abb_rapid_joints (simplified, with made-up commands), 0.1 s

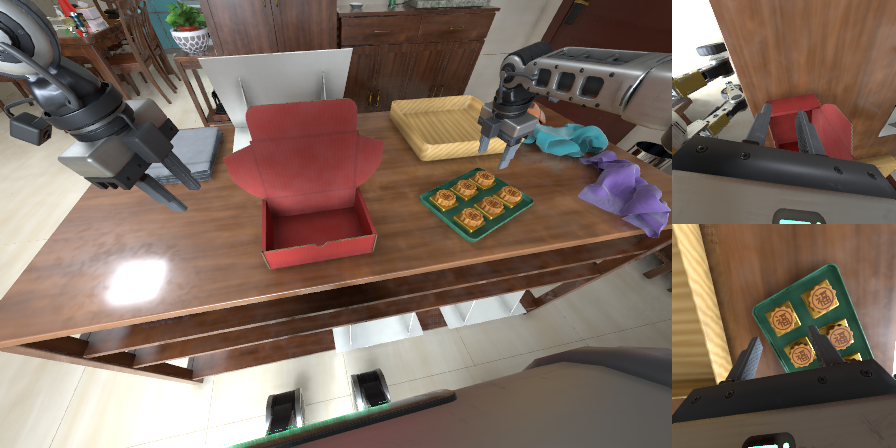R joints 98 53 -110 55 -94 81 -91, 534 -520 104, 1 -27 -96, -100 -7 1, 65. L joints 90 51 -76 111 -84 92 -50, 422 168 196, 8 -17 -98, 92 -36 14, 34. Torso joints 391. Base. Head -12 50. Camera 116 -16 439, 63 -13 -77, -20 -98 0
T_ROB_R: MoveAbsJ [97.6,52.6,-109.9,55.1,-94.2,81.3,-90.9], v10, fine, tool0;
T_ROB_R: g_MoveTo 64.7;
T_ROB_L: MoveAbsJ [90.5,50.8,-75.5,111.5,-83.6,92.5,-50.1], v10, fine, tool0;
T_ROB_L: g_MoveTo 34.1;
Set_torso [390.7];
Set_base [0.0,0.0,0.0];
Set_head [-11.6,50.3];

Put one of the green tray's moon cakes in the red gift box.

T_ROB_R: MoveAbsJ [97.3,52.0,-109.8,53.9,-94.4,80.6,-91.7], v50, fine, tool0;
T_ROB_L: MoveAbsJ [90.4,50.7,-75.6,111.4,-83.6,92.5,-50.1], v10, fine, tool0;
Set_base [0.0,-0.1,0.0];
Set_head [-11.5,50.3];
